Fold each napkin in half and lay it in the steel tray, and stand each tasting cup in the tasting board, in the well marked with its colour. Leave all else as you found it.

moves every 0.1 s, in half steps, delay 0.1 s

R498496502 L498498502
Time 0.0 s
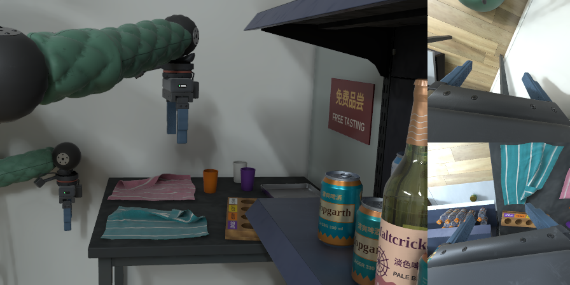C511 R481549518500600500474500597110e433509403 L388639628500600500474500597110e264610624

R498498502 L498496502
Re501500504 L498492500e508496501
Re499494504 L498484500e508488499
R496498501e499488504 L498478502e508480499
Re499486504 L498474502e508476501
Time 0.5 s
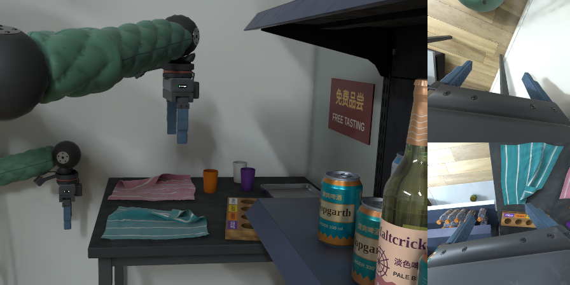C511 R481549518500600500474500597110e433508403 L388637628500600500474500597110e264608624

Re499484504 L498470500e508472501
Re497480504 L500464500e508466501
Re497478504 L500460502e508462499
Re497478504 L498458502e508462499
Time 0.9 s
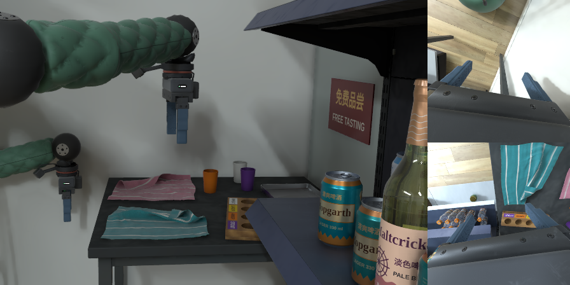C511 R481549518500600500474500597110e432504403 L388631628500600500474500597110e264601624

R498498502e497478506 L498458502e508462501
Re497476506 L498458500e508460501
Re497476506 L498460500e508462501
R498496502e499478506 L498462502e508464501
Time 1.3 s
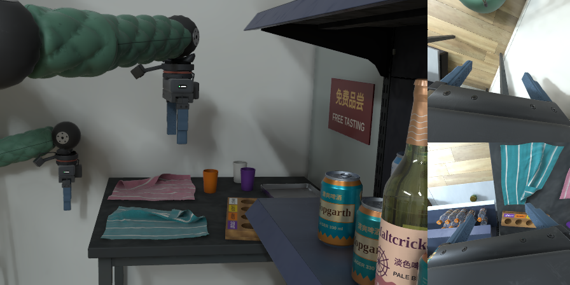C511 R481549518500600500474500597110e431498403 L388622628500600500474500597110e264592624

Re499482506 L498466502e508468501
Re499484506 L498468502e508472499
Re499488506 L498474502e508480499
R498494500e501490504 L498480502e510486501
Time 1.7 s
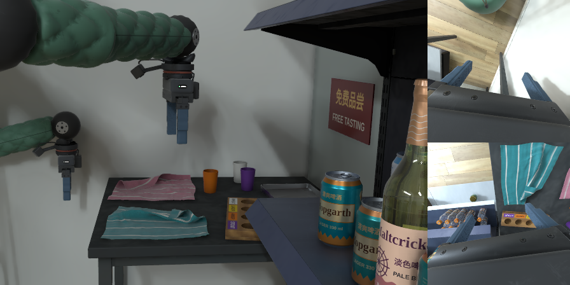C511 R481549518500600500474500597110e430494403 L388614628500600500474500597110e264585623

Re501494504 L498486500e510490501
hold
hold
L498498502
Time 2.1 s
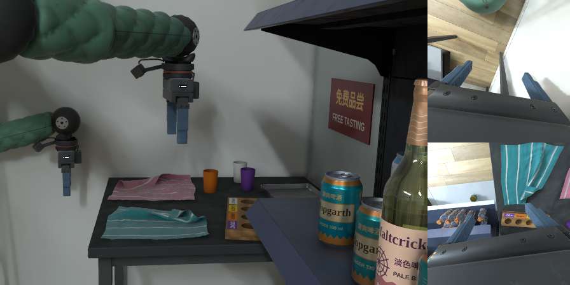C511 R481549518500600500474500597110e430492403 L388611628500600500474500597110e264582623

hold
hold
R495498509500504500500 L502492500500496498497
R491502519502510500493 L506486501501492494490
R490510533504516501500 L512480500501488490500
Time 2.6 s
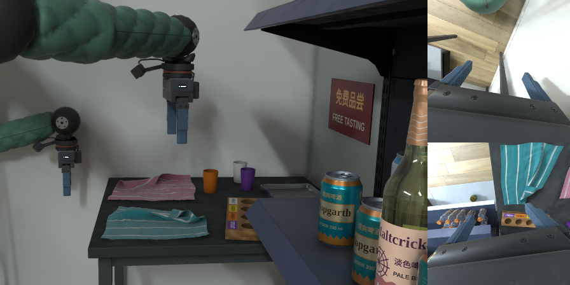C511 R481549519500600500475500597110e430492404 L388611628500600500473500596110e264582623

R486516545506524501487 L518472500500482488492
R483520556508530501500 L522466499500478486500
R482520560510532501494 L526462499500476482491
R482520560510534501500 L526462499500476482500
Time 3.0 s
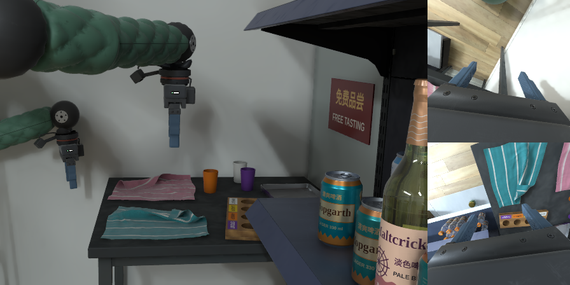C511 R479553528499600505492495600097e432497409 L392606627509600501461502592092e266583617

R480522564510536503494 L527462497498474482492
R482522564510534503500 L527462497498474484500
R482522562510534503493 L526466499498474486493
R482520562509532505500 L527472497496472487500
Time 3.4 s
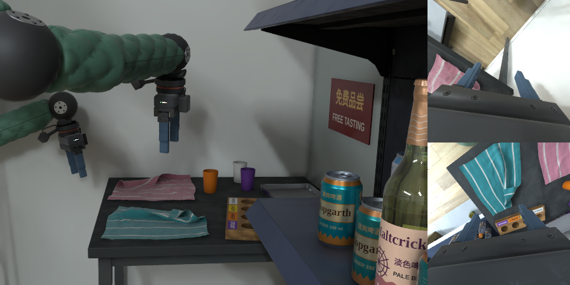C511 R475558541499599512519488598085e433505416 L399598627521598503444509583075e269584607

R482522564509534505494 L527476497493470491495
R482524564509534505500 L529484498493470495500
R482522562509532505494 L529490498492472499495
R482520560509532507500 L525494495492472501500
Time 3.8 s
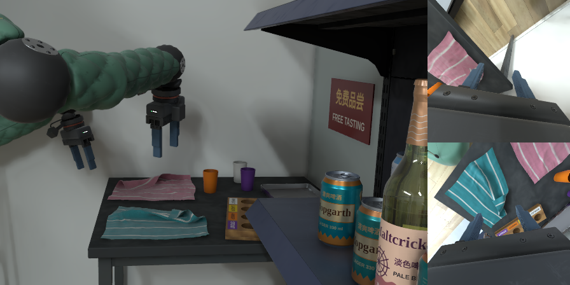C511 R472564555499598519543483589072e434514425 L405593626527596504429517568063e276586596

R482520564509534507494 L525496497492470503496
R480522564509534509500 L527498497492470503500
R482522562509532509493 L527498497492470503496
R482522562509532509500 L525496497492470503500e550502486
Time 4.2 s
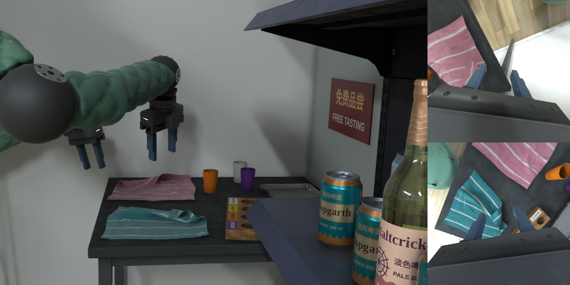C511 R469568567499597525563481576060e433522434 L411593625525597504417519552054e287586586

R480522562509534509494 L525496497494470503495e540504515
R482520562509532509500 L524496499494470503500e539506527
R482522564509532511494 L525498497492470503496e540504519
R479526568509532511500 L527498497494470503500e546500500
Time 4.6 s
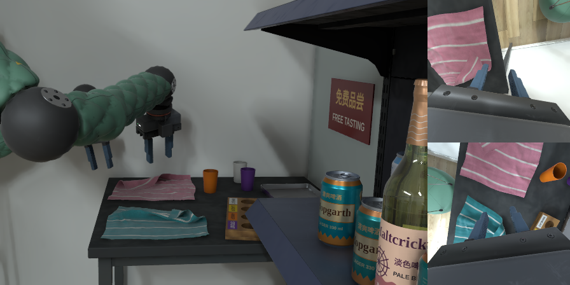C511 R465575582498594533583483554047e431531443 L417592624521598504406519527045e295587586

R479532570507532511494 L527496495494470503496e544500500
R478538574507530511500 L527496495494470503500e541502513
R478542576505526511496 L522498499494472503496e538502521
R478542574501524508500 L522498499494474503500e537498507
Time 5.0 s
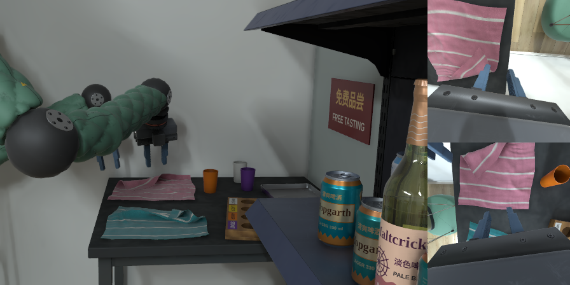C511 R461582597498592538594489532035e428541455 L424592623518598503402517504037e303587587

R480538564499520508500 L520496499496476501500e536498505
R484526546501514504500 L514496498498482502500e528500504
R491514525502508502500 L506498499498490500500
R494506511 L502496496
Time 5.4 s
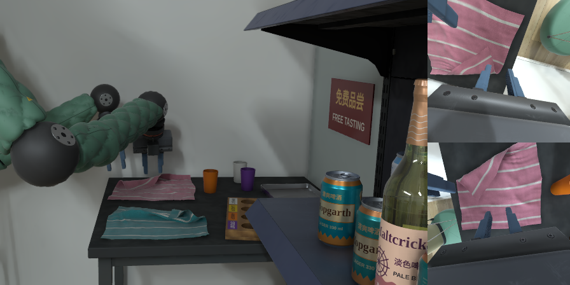C511 R457591611498592539598495517031e424548468 L428592623515599503402515486033e308587588

R495500505500502500500 L500496498500498500500
hold
R498498502 L498498502
hold
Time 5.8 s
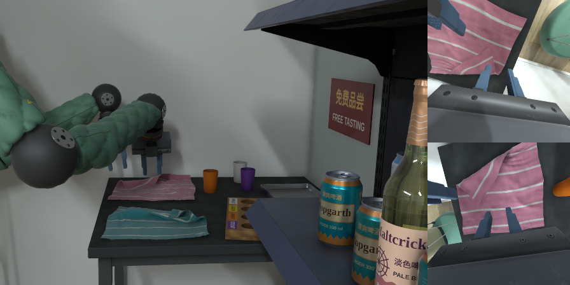C511 R457592612499592539599495515031e424549470 L429592623515599502403515484033e309586587

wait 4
R496496499 L496496501
R496494499
hold
hold
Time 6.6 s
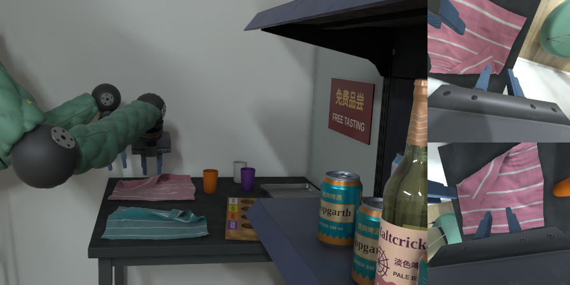C511 R456592612499592539599495515031e424549470 L429592623515599502403515484033e309587587

hold
Le506500515
Le501504536
Le501504540
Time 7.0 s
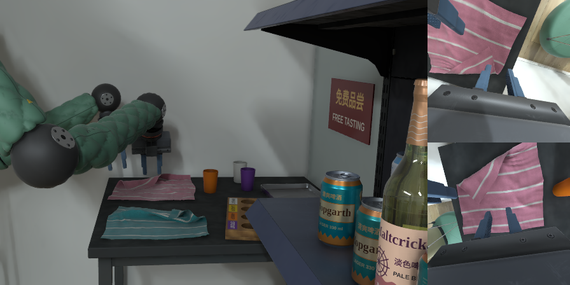C511 R457591612499592539599495515031e424549470 L429592623515599503403515484033e309587588

hold
hold
R498498500
hold
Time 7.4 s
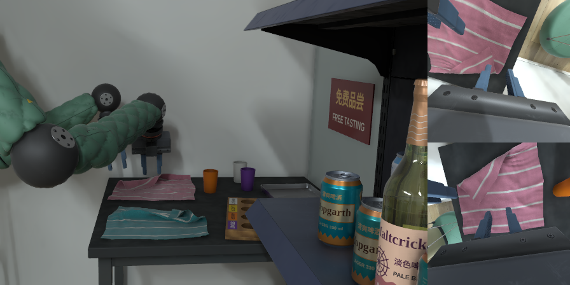C511 R456591612499592539599495515031e424549470 L429592623515599503403515484033e308587593

hold
hold
B501499500
B506495500
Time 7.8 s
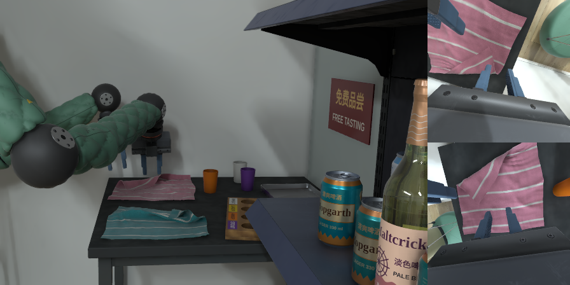C511 R456592612499592539599495515031e424549470 L429592623515599502403515484033e308587593

B515490500
B523484500
L504500497 B527480500
B528480499
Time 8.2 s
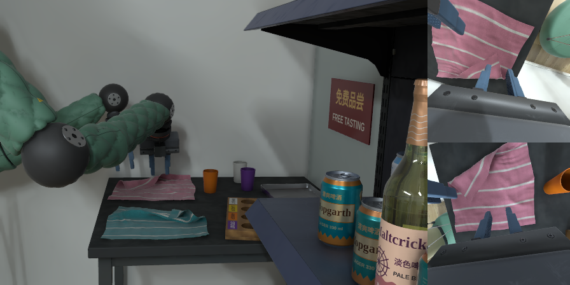C511 R465592609499592539599495515031e431549467 L437592620515599502403515484033e315587591

B525482499
B520486500
B510493500
hold
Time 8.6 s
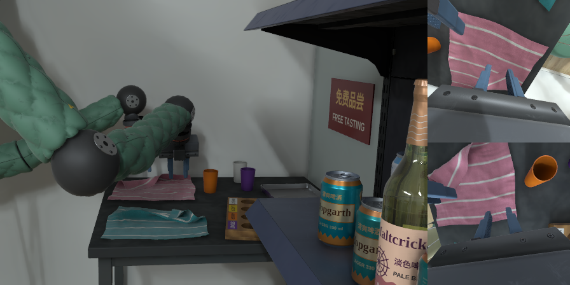C511 R477592604498592540599495515031e443549462 L449592615515599503402515484033e327587586

hold
hold
hold
hold
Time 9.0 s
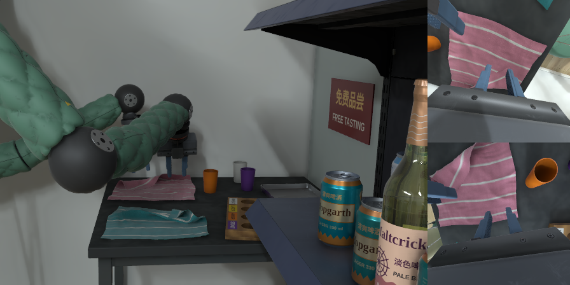C511 R476591605499592539599495515031e443549462 L448591615515599502403515484033e327587585

hold
hold
hold
hold
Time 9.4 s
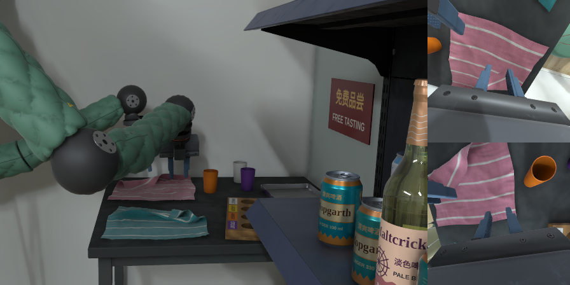C511 R477592604499592539599495515031e443549462 L449592615515599502402515484033e328587585

hold
R500508500 L500508500
R500520500 L500520498
R500538498 L499538496
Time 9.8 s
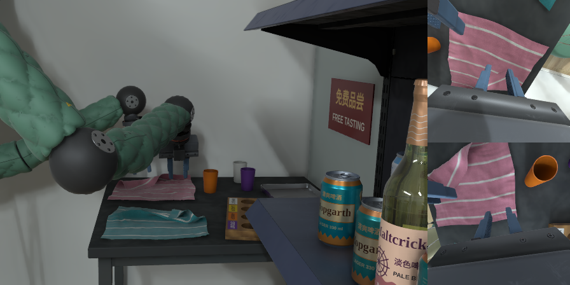C511 R477593604499592539599495515031e443549462 L449593615515599502402515484033e327587585

R500548498 L499550496
R498548498 L498548498
R498538498 L498538498
R498530498 L498530500
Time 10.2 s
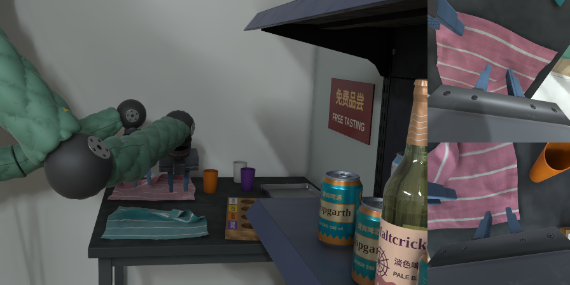C511 R477603604499592539599495515031e441551462 L449603614515599502402515484033e324587584

R498520500 L498522500
R498510502
L498500500
hold
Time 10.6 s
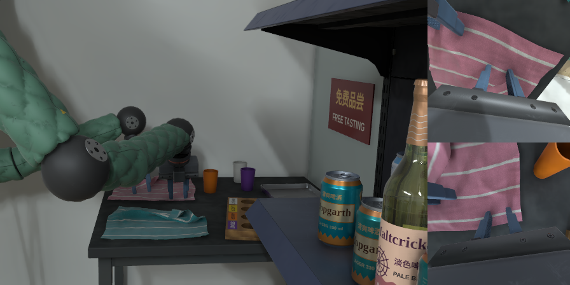C511 R477607604499592539599495515031e440553462 L449607614515599502402515484033e322587583

hold
R500504500 L500504502
R498508500 L500508502e507500509
Le505502509
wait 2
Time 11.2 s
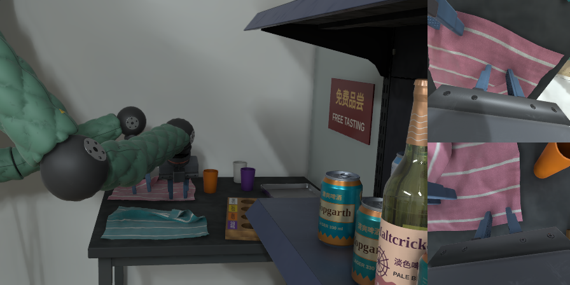C511 R477607604498592540599495515031e439553463 L449608614515599502402515484033e323587584

hold
R500506500 L498502502
R500504500 L497496506
L495494509502500498500
